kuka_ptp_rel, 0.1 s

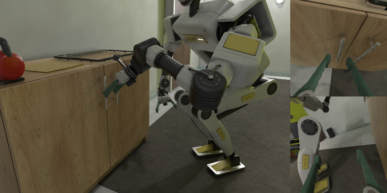R joints 32 66 -65 93 6 54 -154, 275 -276 314, 25 96 -16, 93 -28 -22, 124. L joints 103 35 -53 116 -64 -32 -86, 709 65 583, 50 -56 -66, -75 -66 0, 55. Torso joints 23. Camera 824 1046 882, -27 -91 -32, -96 28 0

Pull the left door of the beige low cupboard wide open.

L: PTP_REL {A1 0.47, A2 -1.27, A3 -0.32, A4 -1.57, A5 0.18, A6 -0.24, A7 -0.56}
